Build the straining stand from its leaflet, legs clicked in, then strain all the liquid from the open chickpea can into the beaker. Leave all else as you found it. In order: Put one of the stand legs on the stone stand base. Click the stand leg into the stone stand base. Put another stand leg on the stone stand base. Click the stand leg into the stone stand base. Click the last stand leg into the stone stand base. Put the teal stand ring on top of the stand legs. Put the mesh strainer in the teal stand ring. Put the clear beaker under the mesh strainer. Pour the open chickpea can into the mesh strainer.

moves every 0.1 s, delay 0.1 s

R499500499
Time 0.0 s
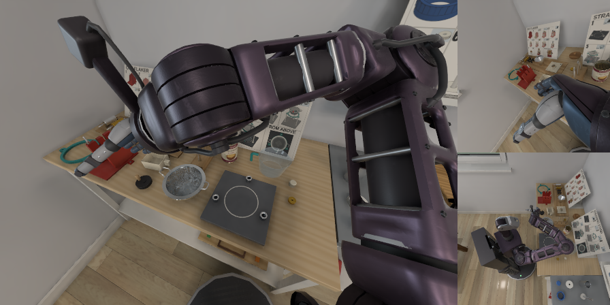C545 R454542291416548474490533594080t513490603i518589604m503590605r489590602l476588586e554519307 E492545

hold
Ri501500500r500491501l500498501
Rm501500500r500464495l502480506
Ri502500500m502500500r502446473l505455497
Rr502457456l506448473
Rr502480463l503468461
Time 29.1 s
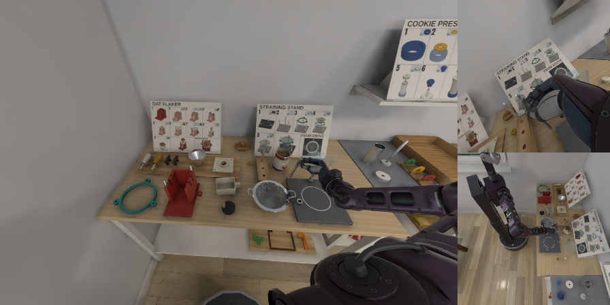C542 R575611354426529561564500577004t511530605i521547606m505547605r492535547l482535543e608550273 E477542

R511506450500491500500
R507513462500493500500
R503520479
R500519494500498500500
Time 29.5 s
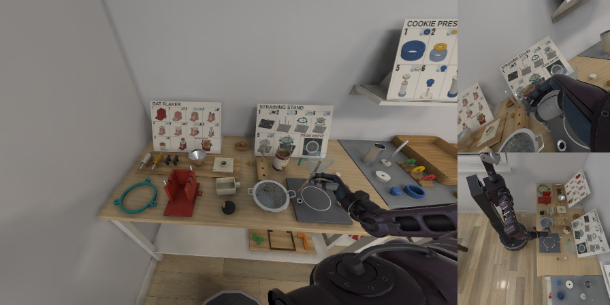C542 R579614337421529554556500583004t512530605i521547606m505547605r491536547l482535543e609543267 E477542

R499512500t505511496i497491496m500496498r500501499
hold
hold
Ri498491497m499497499
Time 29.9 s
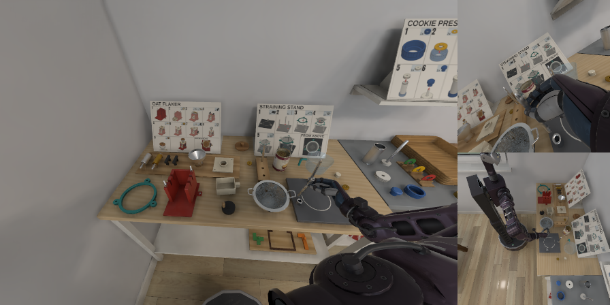C542 R579618336420529553555500583005t513529605i520547606m506547605r491536547l482535543e609547270 E477542

hold
hold
hold
hold
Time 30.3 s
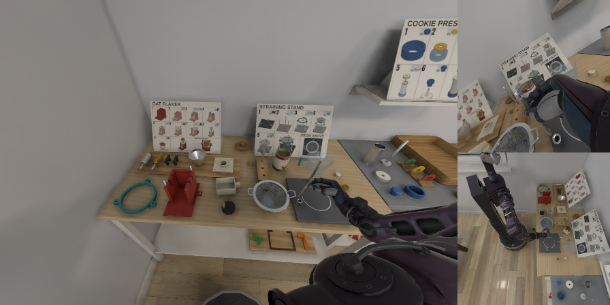C542 R579618336420529553555500583005t513529604i520547606m505546605r491536547l482535543e609547270 E477542

R499500501
hold
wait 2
R499502500497500500500
R501504500495500499500
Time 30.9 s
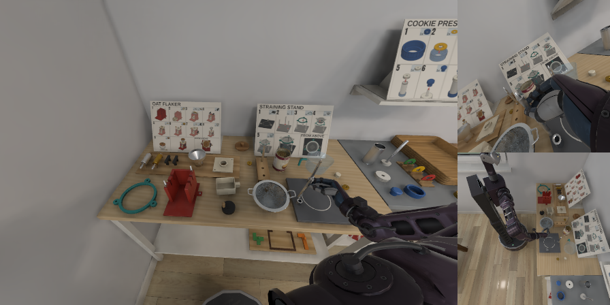C542 R579618336420529553555500583005t513529604i520547606m505546605r491536547l482535543e609547270 E477542

R502506500494500499500
R502508500494500498500
R500509500
R499509501
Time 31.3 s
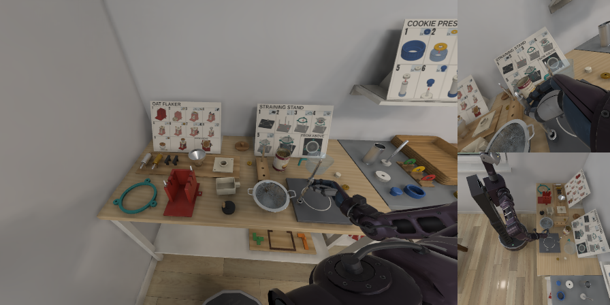C542 R580621336421534550555506583005t513529604i520547606m505546605r491536547l482535543e609546270 E477542

R499506500499500500500
hold
hold
hold
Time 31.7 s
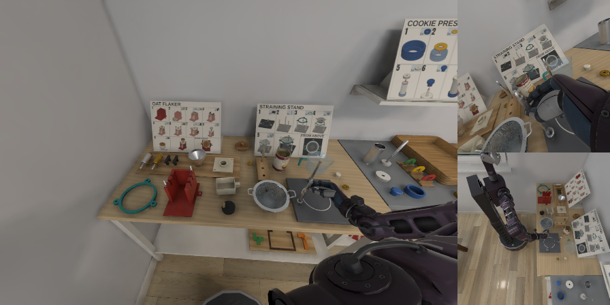C542 R580623336421535550555507583005t513529604i520547606m505546605r491536547l482535543e609548271 E477542

hold
R499506501
R499511500t502509498i498492497m500498499
R498510500t501503499i499497499m500500499
Rt500499500i500501500m500501500
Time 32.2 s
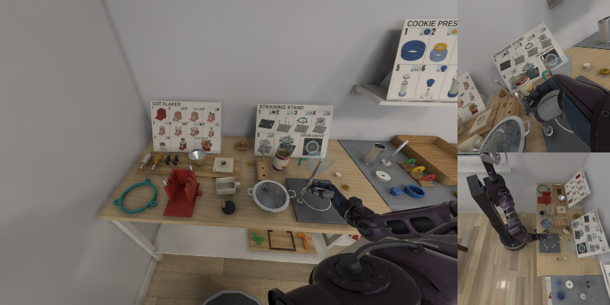C542 R580626336421535550555507583005t513529605i520547606m505546605r491536547l482535543e608549272 E477542

Rt500497500i500503500m500504500
Rt500495500i500505500m500506501
R499500500t500494499i500509499m500507500r500499503l500500501
Rt500497499i500506499l500498504
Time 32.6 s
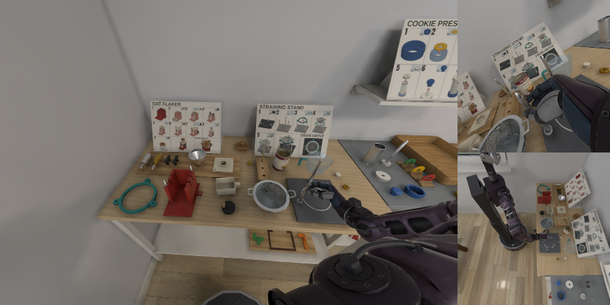C542 R580626336421535550555507583013t512525605i520551606m505551605r491536547l482535543e608550272 E477542

Rr500498506l500499504
Rt500501500r500500504l500499502
R497499501i500499500r500500503l501500501
R496499501t500504500i500496500m501496500r500499503l501499503
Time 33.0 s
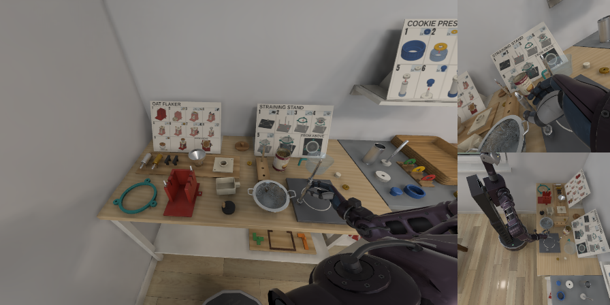C542 R580626336421535550555507583019t512523604i520556605m505555605r491535553l481533547e608550273 E477542

hold
R498500501t500504500i500495500m500496500
Ri500495500m500496500r500500501
Rt500502500i500495500m500496500
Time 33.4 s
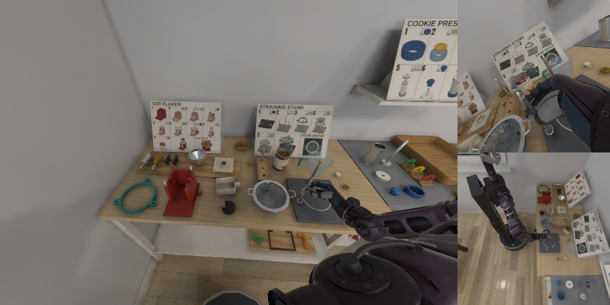C542 R579626337421535550555507583011t513527604i520551605m505550605r492534555l482532550e608550273 E477542

Rt500503500i500495500m500495500
Rt500499500i500495500m499500500
Rt501505499i499498499m500498499
Rt501511497i498497498m500496498r500500498l500501498
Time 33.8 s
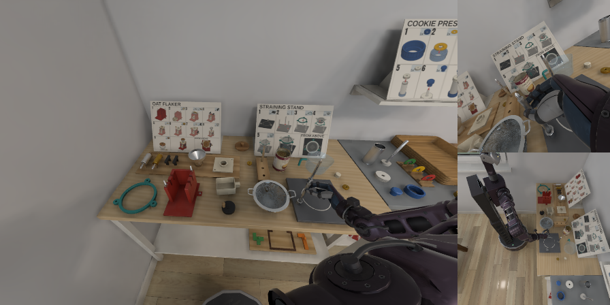C542 R579626337421535550555507583009t512526605i521547606m505548605r492534556l482532550e608550273 E477542

Rt502517495i498495497m500494497l501500498
Rt501514495r500500497l501500498
Rt501514495i499492497m499493497l501500498
Rr500500498
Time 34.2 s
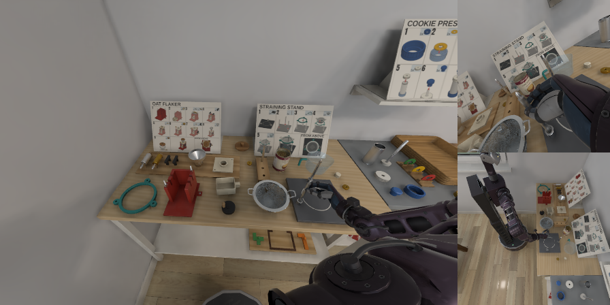C542 R579626337421535550555507583005t513529604i520548605m506547605r492534553l483533548e608550273 E477542

Rr500500498l500500498
Rr500500498l500500498
hold
R499502500t503521491i497488495m499489494r500500498l500501498
R499506500t504528486i496484493m499486492r500501498
R499510499t504529485
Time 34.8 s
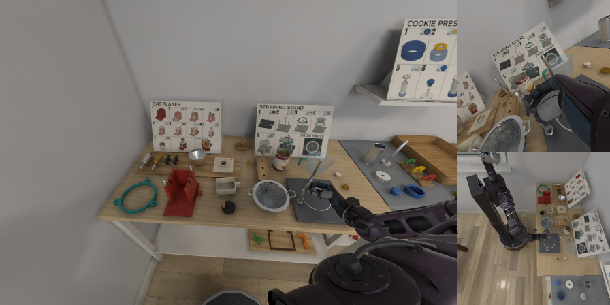C542 R579626337421535550555506583005t512529604i520547605m505547605r492533550l482533545e608550273 E477542

R498512499i499484493m500486492r500501498l500501499
R498510500t502523488m499489494
R498505501t502515493i503491496m500494497r500501499
Rt498490504i506504501m502506506r500499508l500498507
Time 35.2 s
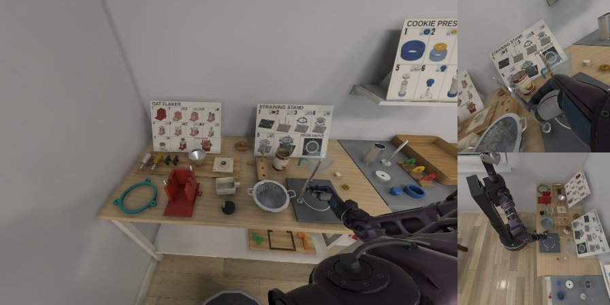C542 R579630336421535550555507583000t514539601i514545604m504537600r492535548l482534543e608553275 E477542

Rt498493503i504502500m501509505
R497500501t499500501i501499499m500506503r500499505l500499505
Rt499504499i500497499m500502500l500501500
R498496501r500501498
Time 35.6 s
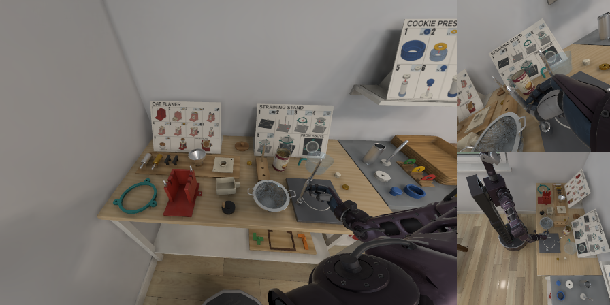C542 R579630336421535550555507583000t514535603i519547605m505542603r492533555l482532549e608553275 E477542

R498494501
R498494501
Rl501500499
hold
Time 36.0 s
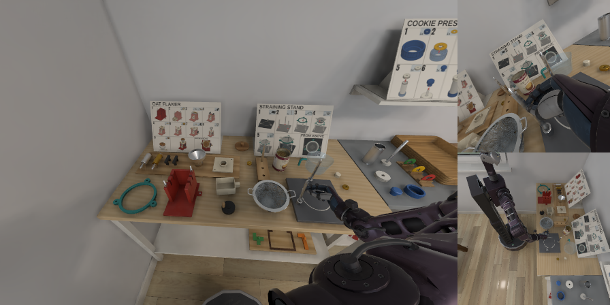C542 R579629336421535550555507583000t513536603i519546604m505542603r492534553l482533548e608552274 E477542

hold
Rt500502500i500499500
Rt500501500
Rt500499500i500501500m500501500
Rt500497500i500503500m500503500
Rt500494500i500506500m500506500
Rt500487501i501511500m500511501r500500501l500500501
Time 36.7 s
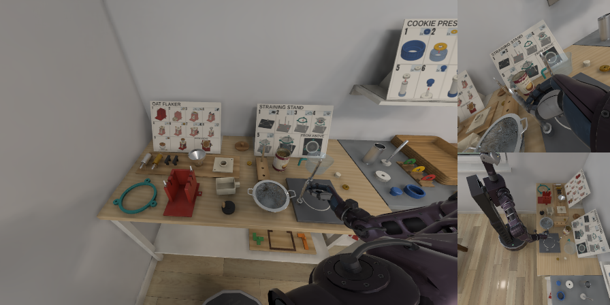C542 R579629336421535550555507583000t513535603i519547604m505544603r492534553l482533548e608552274 E477542

Rt500485501m500510501r500500502
Rt500489501i500505501m500508501
Rt500496501m500504501l500500501
Rt500501501r500499501
